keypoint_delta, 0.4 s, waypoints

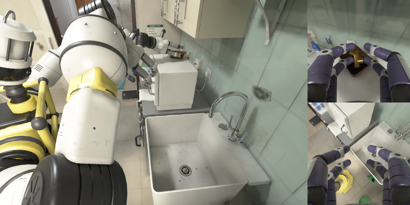R -59 320 695, 32 81 49, 83 0 -56, 61, tips 29 -43 235, 29 44 235, -29 44 234, -29 -44 235. L 197 355 1286, 84 32 44, 47 0 -88, 28, tips 29 29 233, 29 -24 232, -29 -31 234, -29 30 233. Camera 1059, 0 57 82, 100 0 0

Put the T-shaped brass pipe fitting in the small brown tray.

R500500500496500502504500497t500500500i500501500m500500500r500499500 L486482491516501473486501529t500514502i500482502m500488501r500514501
